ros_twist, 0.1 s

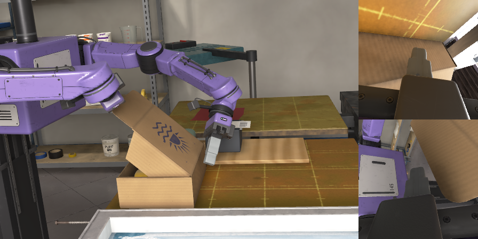R 403 -188 281, -31 88 -34, 57 -11 -82, 0. L 617 -67 70, -12 -62 -77, 52 -70 49, 0. Base. Camera 948 -1259 527, -31 91 -26, 95 30 -8

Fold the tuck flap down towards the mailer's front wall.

right_twist: {linear: {x: 0.021, y: -0.001, z: -0.050}, angular: {x: 0.00, y: 0.00, z: 0.00}}
right_gripper: {position: 0.000}
left_twist: {linear: {x: -0.027, y: -0.006, z: -0.001}, angular: {x: 0.00, y: 0.00, z: 0.00}}
left_gripper: {position: 0.000}
cmd_vel: {linear: {x: 0.000, y: 0.000}, angular: {z: 0.00}}
